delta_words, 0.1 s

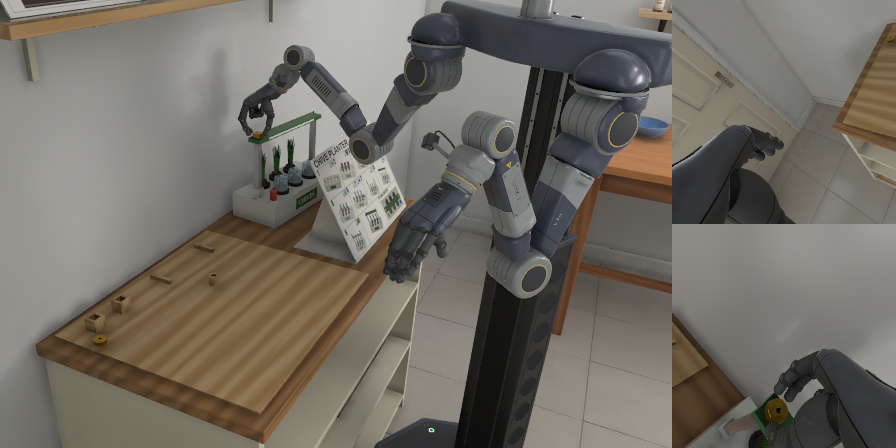R -193 557 1679, 1 100 1, -99 1 13, 31, tips 15 24 124, 24 70 126, 6 70 125, -10 40 62, -21 39 57. L 162 510 900, 0 100 0, 81 0 59, 96, tips 15 12 123, 21 -106 124, 4 -106 125, -13 -107 122, -28 -104 102. Base. Camera 835, 2 45 89, 100 -5 0

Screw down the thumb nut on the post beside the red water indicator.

R left 1 ccw 25t500500500i500500500m500500500r500500501l500500503 L right 0 B500500500
